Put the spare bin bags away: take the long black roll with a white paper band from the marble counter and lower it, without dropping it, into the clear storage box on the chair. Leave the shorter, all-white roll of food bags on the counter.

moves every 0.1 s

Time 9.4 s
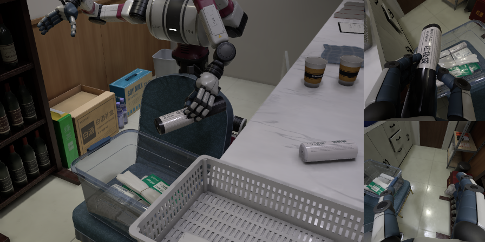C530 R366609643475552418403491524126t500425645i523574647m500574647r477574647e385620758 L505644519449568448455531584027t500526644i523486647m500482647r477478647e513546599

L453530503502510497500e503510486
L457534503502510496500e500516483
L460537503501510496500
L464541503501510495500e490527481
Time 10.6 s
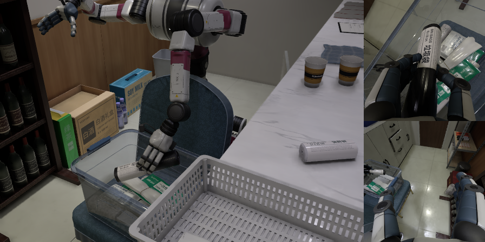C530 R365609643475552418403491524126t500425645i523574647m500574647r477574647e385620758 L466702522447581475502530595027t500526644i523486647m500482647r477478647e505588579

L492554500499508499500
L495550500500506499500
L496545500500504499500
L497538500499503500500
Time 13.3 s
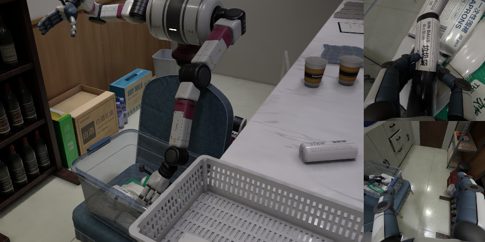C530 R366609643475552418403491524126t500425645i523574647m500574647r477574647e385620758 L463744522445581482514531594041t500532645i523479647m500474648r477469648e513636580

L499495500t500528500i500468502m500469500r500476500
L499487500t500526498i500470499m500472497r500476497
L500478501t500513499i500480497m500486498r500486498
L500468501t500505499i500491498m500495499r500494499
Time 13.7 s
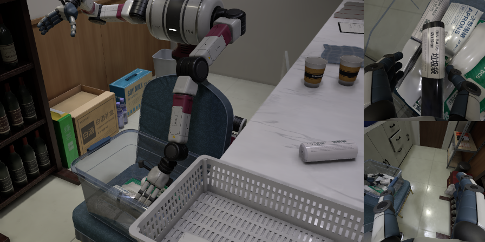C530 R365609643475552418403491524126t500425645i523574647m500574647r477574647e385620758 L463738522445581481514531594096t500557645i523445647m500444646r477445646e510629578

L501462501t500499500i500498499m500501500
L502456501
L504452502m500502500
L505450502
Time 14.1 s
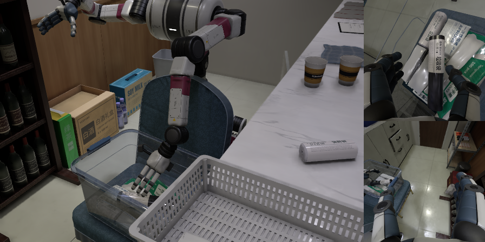C530 R365609643475552418403491524126t500425645i523574647m500574647r477574647e385620758 L464719522445581481514531594093t500556645i523445646m500445646r477446647e506608576

L505449502
L506450502
L507450503
L508450503
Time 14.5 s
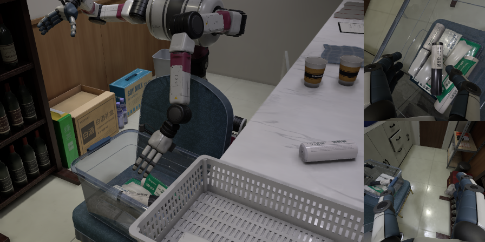C530 R365609643475552418403491524126t500425645i523574647m500574647r477574647e385620758 L467697523445581481514531594093t500556645i523445646m500446646r477446647e505587579

L509451502
L508456502
L507464502
L505474502
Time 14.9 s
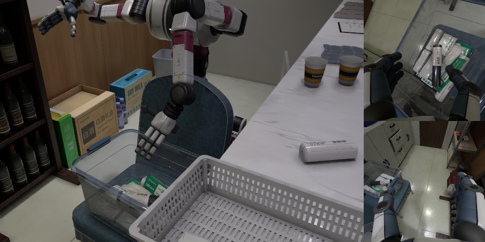C530 R365609643475552418403491524126t500425645i523574647m500574647r477574647e385620758 L470680524445581481514531594093t500556645i523445646m500446646r477446647e506571584

L503484501
L501492500
hold
hold
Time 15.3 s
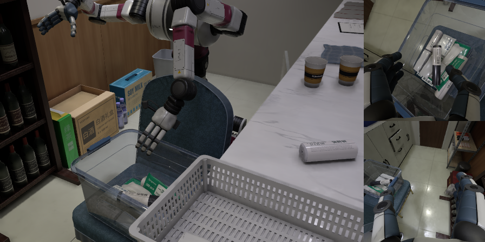C530 R365609643475552418403491524126t500425645i523574647m500574647r477574647e385620758 L470677524445582482514531594093t500556645i523445646m500446646r477446647e506568586

L500500500
hold
hold
hold
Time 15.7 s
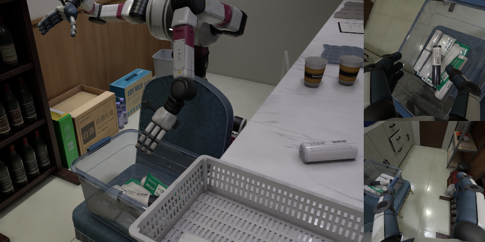C530 R365609643475552418403491524126t500425645i523574647m500574647r477574647e385620758 L470677524445582482514531594093t500556645i523445646m500446646r477446647e506568586

hold
hold
hold
hold
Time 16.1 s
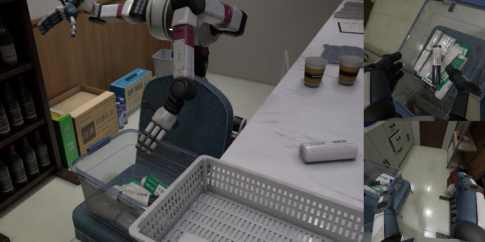C530 R365609643475552418403491524126t500425645i523574647m500574647r477574647e385620758 L470677524445582482514531594093t500556645i523445646m500446646r477446647e506568585

done
